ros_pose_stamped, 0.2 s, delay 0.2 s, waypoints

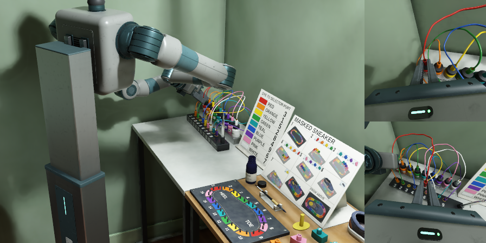R 672 -19 1009, 72 -18 -67, -24 -97 0, 12. L 873 117 934, 73 -10 -67, -13 -99 0, 12. Base. Camera -1036 -1378 1813, 69 61 -39, 66 -75 -1
right_pose: {position: {x: 0.6721, y: -0.0190, z: 1.0090}, orientation: {x: 0.906, y: -0.113, z: 0.405, w: 0.049}}
right_gripper: {position: 0.0119}
left_pose: {position: {x: 0.8729, y: 0.1168, z: 0.9337}, orientation: {x: 0.913, y: -0.058, z: 0.402, w: 0.027}}
left_gripper: {position: 0.0125}
base: {forward: 0.0000, left: 0.0000, turn_left: 0.000}

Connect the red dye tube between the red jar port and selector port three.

right_pose: {position: {x: 0.6724, y: -0.0191, z: 1.0086}, orientation: {x: 0.906, y: -0.113, z: 0.406, w: 0.049}}
right_gripper: {position: 0.0004}
left_pose: {position: {x: 0.8731, y: 0.1169, z: 0.9346}, orientation: {x: 0.913, y: -0.058, z: 0.403, w: 0.026}}
left_gripper: {position: 0.0215}
base: {forward: -0.0001, left: 0.0001, turn_left: 0.000}
